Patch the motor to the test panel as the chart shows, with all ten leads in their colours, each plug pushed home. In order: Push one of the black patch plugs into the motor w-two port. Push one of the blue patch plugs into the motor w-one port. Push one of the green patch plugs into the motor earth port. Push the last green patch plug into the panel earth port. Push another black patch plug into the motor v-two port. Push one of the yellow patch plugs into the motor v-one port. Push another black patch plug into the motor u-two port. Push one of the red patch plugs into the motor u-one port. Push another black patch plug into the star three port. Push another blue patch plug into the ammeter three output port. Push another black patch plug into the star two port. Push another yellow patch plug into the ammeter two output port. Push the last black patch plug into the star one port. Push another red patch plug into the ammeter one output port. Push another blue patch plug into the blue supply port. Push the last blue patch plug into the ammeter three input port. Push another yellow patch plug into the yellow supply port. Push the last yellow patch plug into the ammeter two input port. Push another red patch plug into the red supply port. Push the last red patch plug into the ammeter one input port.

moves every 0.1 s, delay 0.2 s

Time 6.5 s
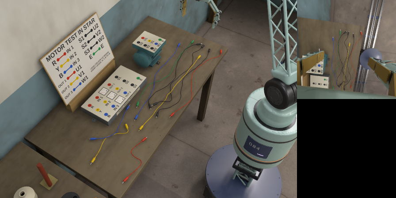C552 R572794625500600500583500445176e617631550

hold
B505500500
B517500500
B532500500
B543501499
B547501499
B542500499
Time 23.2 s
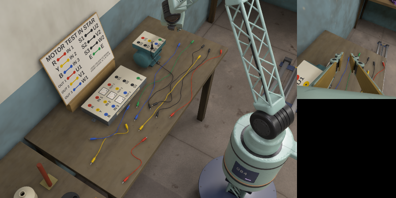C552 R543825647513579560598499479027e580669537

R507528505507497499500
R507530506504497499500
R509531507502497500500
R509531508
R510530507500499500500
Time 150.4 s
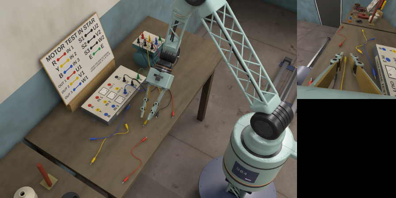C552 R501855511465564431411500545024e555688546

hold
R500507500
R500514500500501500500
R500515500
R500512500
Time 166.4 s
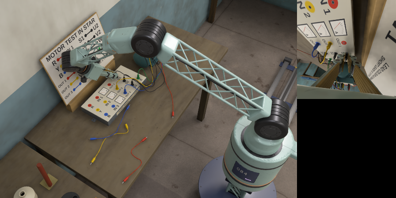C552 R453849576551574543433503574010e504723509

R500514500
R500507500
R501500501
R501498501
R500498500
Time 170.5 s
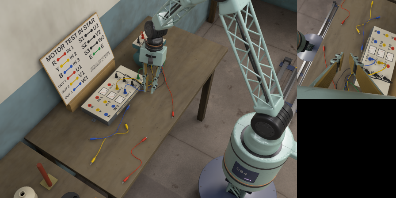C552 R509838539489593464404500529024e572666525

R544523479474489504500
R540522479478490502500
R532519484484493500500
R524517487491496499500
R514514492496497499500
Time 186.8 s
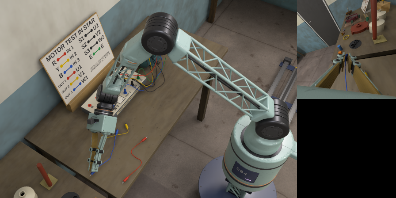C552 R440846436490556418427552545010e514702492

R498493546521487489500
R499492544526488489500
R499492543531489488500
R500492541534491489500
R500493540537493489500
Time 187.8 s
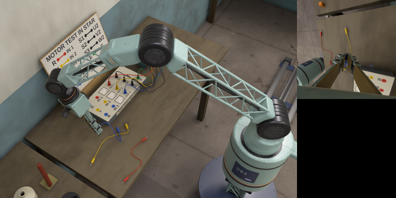C552 R440839482540592503433527569010e509705472

R504503543524498495500
R505505539518498496500
R505508532511498498500
R503510523506498499500
R502511513
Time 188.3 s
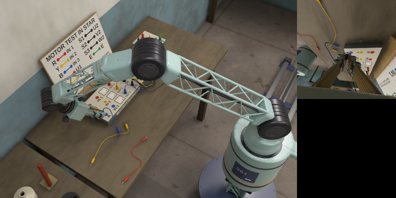C552 R442840505548578539434502575010e503713469

R501509504
R501504501
hold
R500500500
hold
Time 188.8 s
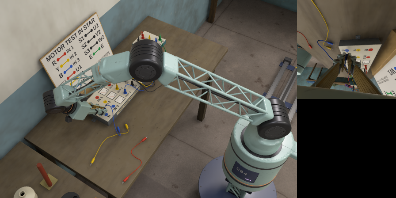C552 R443844509548577543433500574010e502715470

hold
hold
hold
hold
hold
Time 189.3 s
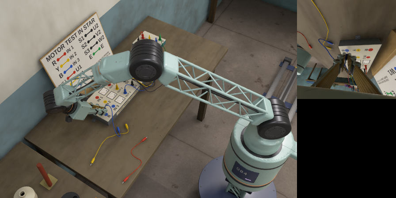C552 R443844509548577543433500574010e502715470

hold
hold
hold
hold
R500502500498500498500
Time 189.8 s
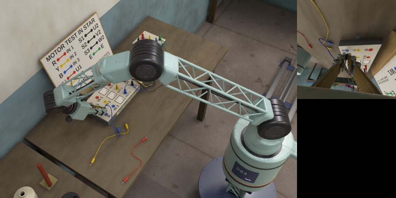C552 R443844509548577543433500574010e502715470

R499503499495500497500
R499505500496500497500
R501505500
R500507500
R500507500
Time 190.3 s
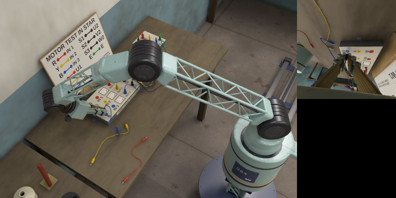C552 R443845509550577539433506574010e500717472

R500508500
R500509500
R500512500
R500514500
R501517500
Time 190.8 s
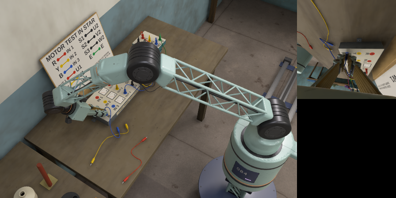C552 R443848509551576540433506574010e499720471

R501519500
R501517500
R501514500
R501507500
R501500500
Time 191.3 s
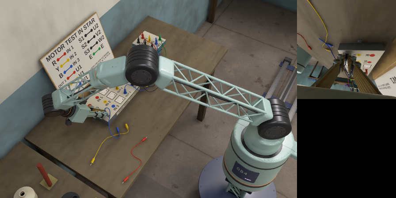C552 R443850509552575541433505574010e498722471

R501498500
R501498500
hold
hold
R500500500500500500500
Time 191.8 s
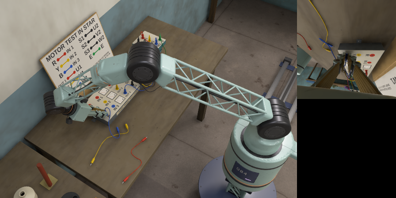C552 R443850510549577539433505574010e499719472

hold
hold
hold
R500500500500500500514
hold
hold
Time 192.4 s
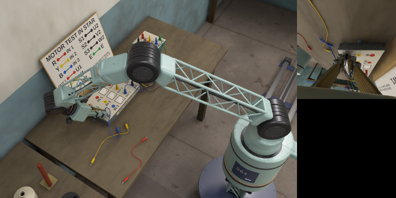C552 R443850510549577539433505574010e499719472

hold
hold
hold
R499499499
R498495497
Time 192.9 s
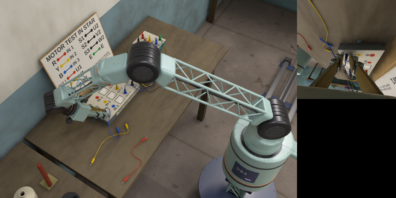C552 R443850510549577539433505574024e499719472

R496492496500501499500
R495490496
R494492496
R495491496
R494491496500499500500
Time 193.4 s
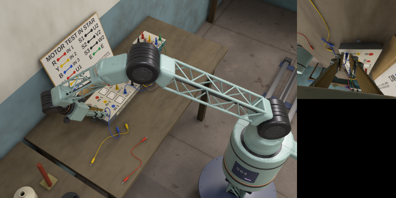C552 R441846508550577539433506574024e499719471

R495490496
R496490495500497499500
R497491495499494499500
R498490495498490498500
R501489496498486497500
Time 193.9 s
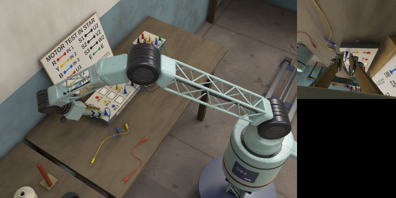C552 R438841505549577541430507571024e500718469

R504491494497482496500
R509491493497479494500
R512494491496475491500
R514497490496471488500
R515498490496469485500
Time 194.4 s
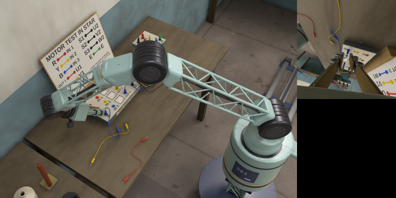C552 R441836502540575552411519541024e507708461

R515499490496468483500
R516499491496467481500
R516498492497467479500
R515499493497469478500
R515499494498470477500
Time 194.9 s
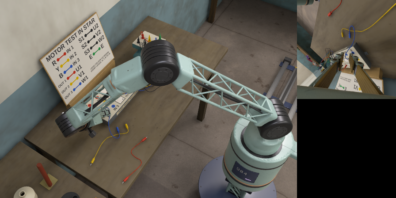C552 R450835497526569568416551481024e515698450

R514499495498469477500
R513501495498469476500
R513501496499470476500
R512502497499471476500
R511503498500471475500
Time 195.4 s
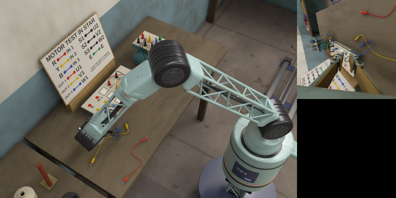C552 R457836494511562577469576443024e522691443

R509504498500471475500
R507505498501472475500
R506505499501473475500
R505506499502473475500
R504506499502473475500
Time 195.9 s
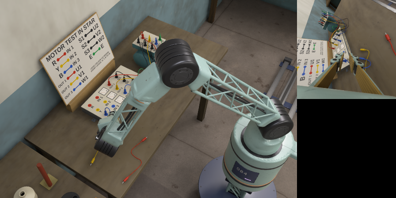C552 R462838493496560580540575446024e527687440

R502507499502473475500
R501508500503473475500
R501509500503473475500
R500509499503474476500
R500509499503476477500
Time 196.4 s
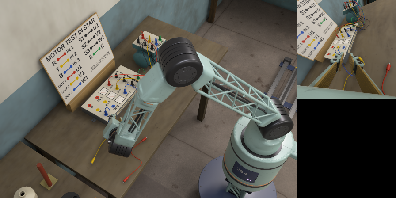C552 R463842493483560578588544485024e529685439

R500510498503479480500
R500510498503483483500
R500510498502486486500
R500511498501488489500
R501511498501491492500
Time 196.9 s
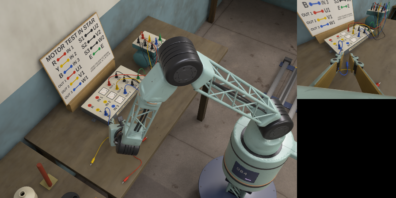C552 R463847492477563574597509522024e528686440

R502511498501494495500
R502511498500497497500
R502510499
R501510499
R500507500500500500500
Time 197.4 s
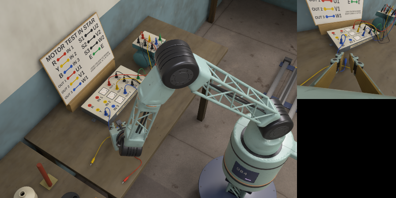C552 R464853491475564573595500532024e525689439

R500503500
hold
hold
hold
hold
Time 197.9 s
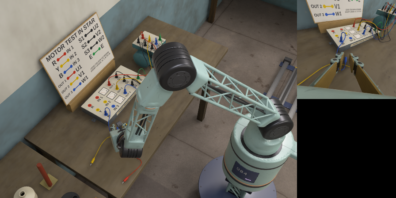C552 R464855491475564573595500532024e524690439

R500507499
R500514499500499500500
R500516499
R501512500
R500509500
R499505500500500500476
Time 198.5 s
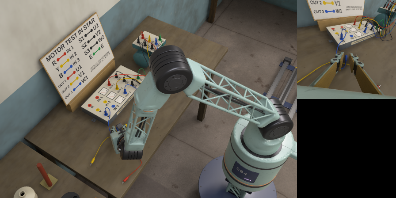C552 R464860491475564573594500533024e520694438

hold
R500501500
hold
hold
hold
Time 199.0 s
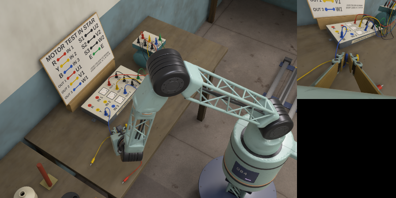C552 R464862491475564573595500533011e519695437

hold
hold
R500499500
R500494500
R500487500499500500500
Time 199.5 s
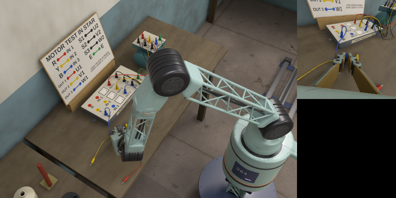C552 R464862491475564573594500533010e520695437

R499476501495502498500
R498468502491504497500
R497466503486506495500
R496470504483507495500
R496472505481508495500
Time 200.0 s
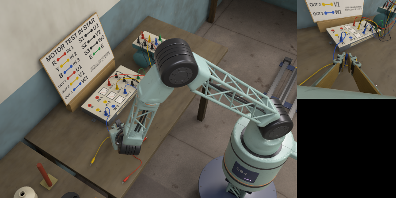C552 R464851491479571568596500529010e531682445

R495474507481508496500
R495476509480508497500
R495478511480508497500
R495478513480508497500
R494481517479508498500
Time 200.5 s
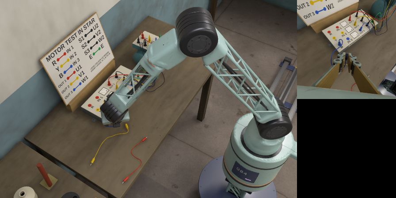C552 R462836495494591542599500515010e545669464

R494484522479508499500
R495485524478509500500
R495489526478509500500
R495494529477509501500
R495497531477509502500
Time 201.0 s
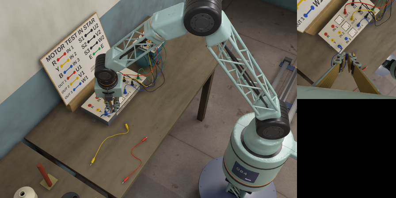C552 R459827505500600506600500499010e549668485

R496501531477510503500
R497506531476510504500
R498511532475510504500
R499518530475510505500
R499527527476510506500
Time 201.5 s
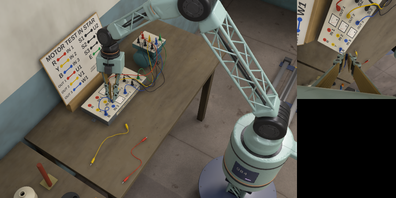C552 R457827521494593465598500482010e546677513

R500531520482508506500
R501530511489505504500
R501524503496503502500
R501516501
R501507500
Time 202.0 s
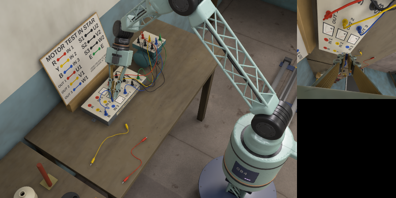C552 R457841531480576438595500470010e541693536

hold
R500501499
hold
hold
hold
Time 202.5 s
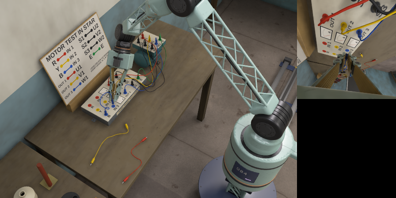C552 R457844531480577439595500469010e541693536

R501503500500500501500
R501507501500500503500
R500508501
R500508501
R500508500
R500509500
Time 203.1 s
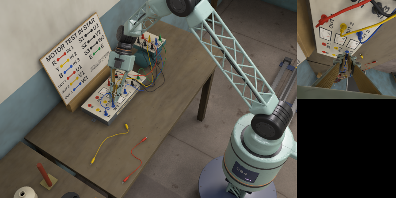C552 R457846532478576439595503469010e540695537

R500512500
R500514500
R500517499
R500519499
R500518499
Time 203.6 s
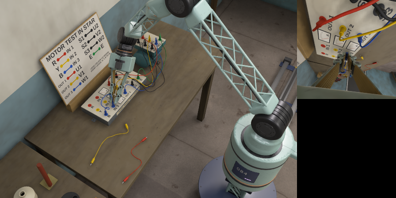C552 R458849532477574437595503469010e539697539

R500514499
R500506499
R500499499
R500497499
hold
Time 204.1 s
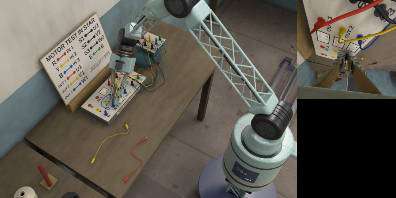C552 R458850532477575438595503469010e539697538

hold
R500500500500500500500
hold
hold
hold
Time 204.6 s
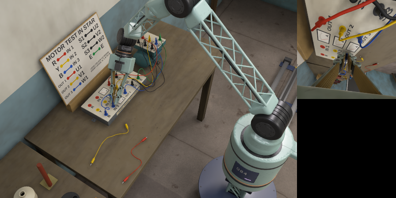C552 R457850531478577440595503469010e539695537

R500500500500500500514
hold
hold
hold
hold
R501495504499500501500
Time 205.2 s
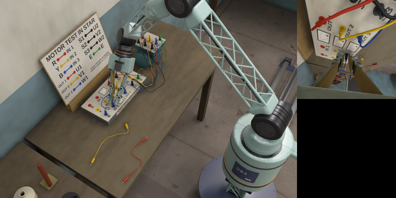C552 R457850531478577440595503469024e539695537

R503489508498500501500
R505479513499500500500
R505471515501499499500
R505463511506497498500
R504461502512495496500
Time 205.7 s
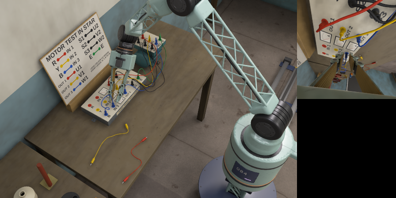C552 R459843535478576439595503469024e544692538

R506467485518492494500
R509477473524489493500
R512486466526488494500
R512490467526489495500
R512494469526490496500
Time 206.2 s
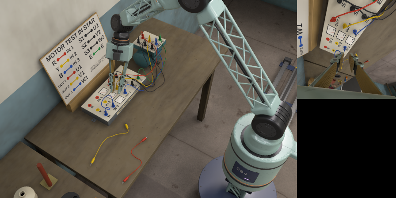C552 R463827530491592462598503483024e552673513

R511496468525490497500
R511497469524490498500
R511499470523491499500
R511503472522491500500
R509508476520492500500
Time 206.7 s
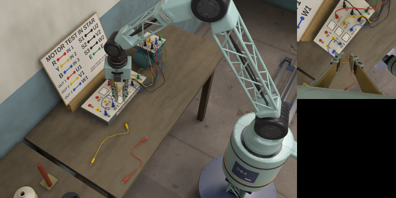C552 R469824514498600506600502502024e558662484

R508512478519492500500
R508514480519493501500
R507516484518493502500
R504520489517493503500
R503521492517493503500
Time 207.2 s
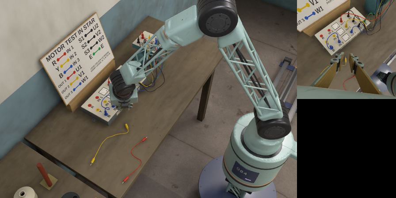C552 R474829501493591541599501516024e555662465

R503523492517493503500
R502529494517493504500
R502534495517493505500
R501534496514494505500
R501530497509496503500
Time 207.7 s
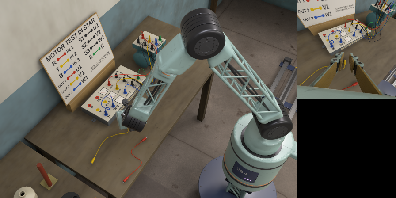C552 R475843497480573565595500530024e538675448

R500523499504498501500
R501515500
R501507501
hold
hold
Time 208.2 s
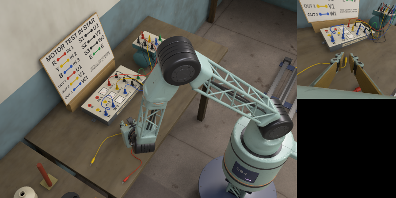C552 R476855496474564572594500535024e527687441

hold
hold
R501507500
R501513499
R500515499
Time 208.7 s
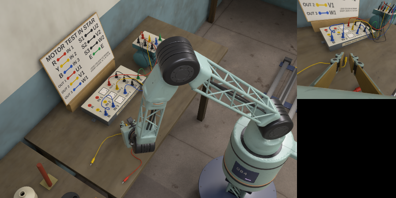C552 R476855496474564572594500535024e526687441

R500512500
R500509500
R500505500500500500476
hold
hold
